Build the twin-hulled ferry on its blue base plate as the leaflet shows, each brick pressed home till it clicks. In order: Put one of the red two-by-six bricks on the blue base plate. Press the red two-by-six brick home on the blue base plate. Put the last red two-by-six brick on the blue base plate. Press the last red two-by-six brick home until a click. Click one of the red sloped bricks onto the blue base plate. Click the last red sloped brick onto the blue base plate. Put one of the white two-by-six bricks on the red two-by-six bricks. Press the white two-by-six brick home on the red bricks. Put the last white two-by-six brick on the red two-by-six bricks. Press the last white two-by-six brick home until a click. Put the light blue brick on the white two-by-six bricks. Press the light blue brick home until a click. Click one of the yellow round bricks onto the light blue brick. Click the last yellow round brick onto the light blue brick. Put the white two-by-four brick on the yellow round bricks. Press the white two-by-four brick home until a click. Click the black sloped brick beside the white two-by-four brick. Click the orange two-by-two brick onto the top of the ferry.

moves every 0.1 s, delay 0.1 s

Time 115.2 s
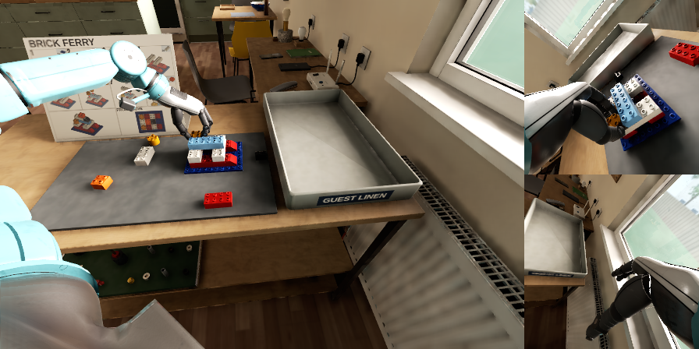C546 R575523281500600500557500582096t515488623i521606624m504606625e609499211 L457591375501600504402501481024t515473624i521435625m504434626e397539310

L500509500m501510496
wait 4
L499505500t501487497i500507498m500505499
L499501500t500499500i500501500m500501500
L500500500t500501500i500499500m500499500
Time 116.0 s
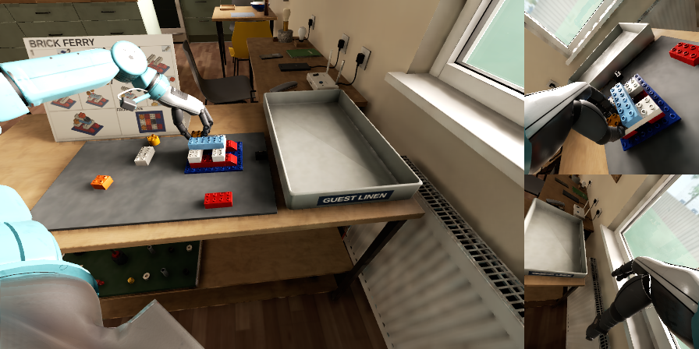C546 R575523281500600500557500582096t515488623i521606624m504606625e610499211 L457591375500600504402501481024t515474624i521435625m504434625e397539310

L500500499t500501500i500499500m500499500
L500498499t500501500i500498500m500498500
L500495500t500502500i500497500m500497500
L499486501500499500500t500508499i500491500m500490499
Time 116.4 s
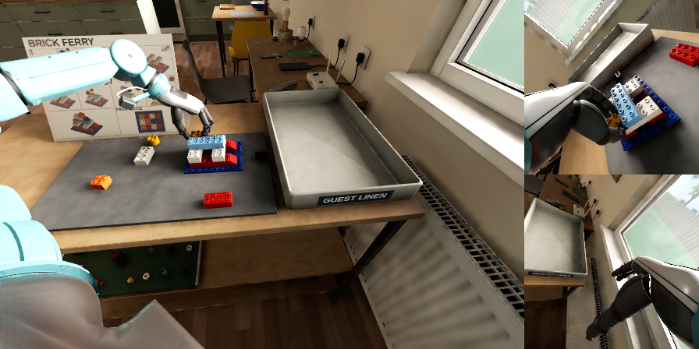C546 R575522281500600500557500582096t515488623i521606624m504606625e610499211 L457591374500600503402501481028t515476625i521433625m504432626e397539310

L496479501500498500500t500513499i500486500m500486499
L486477504500493500500t500510500
L475480508499487500500m500494500
L466489511499483500500
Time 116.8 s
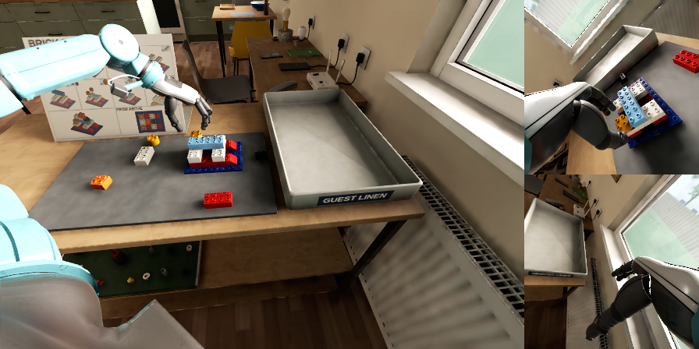C546 R575522281500600500557500582096t515488623i521606624m504606625e609499211 L455583375500600504403501476052t515487624i521421625m504419625e396539309

L462497513499480500500
L461509513499479500500
L461518513499480500500e491514489
L463521512499482500500e493510490
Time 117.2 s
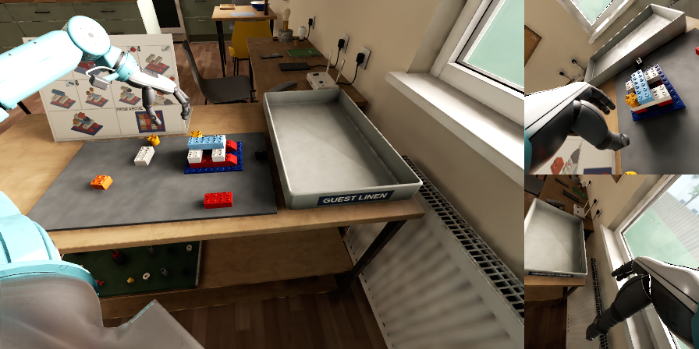C546 R575523281500600500557500582096t515488623i521606624m504606625e610499211 L439582380500600502413501450055t515488625i521419625m504418625e392545304

L465521511499483500500e494508491
L471518510500484500500
L476516508500487500500
L482513506500491500500
